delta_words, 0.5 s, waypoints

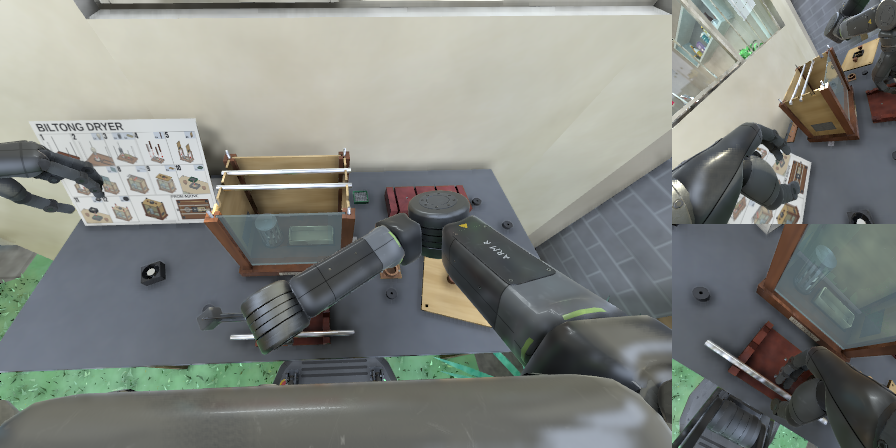R -94 552 88, 2 91 -41, -4 41 91, 21, tips 15 29 125, 23 65 125, 7 64 126, -10 40 66, -21 39 60. L -458 337 275, 16 98 13, -78 20 -59, 40, tips 15 -19 124, 24 -74 126, 6 -74 125, -10 -40 66, -22 -39 60. Base. Head -2 54. Camera 616, 0 84 55, 100 0 0

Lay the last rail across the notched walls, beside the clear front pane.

R left 2 down 37 away 2 tipaway 0 open 1t500500500r500500500l500500500 L right 0 tipaway 0 close 1t500500500i500500500m500500500r500500500l500500500 B500500500 E500500
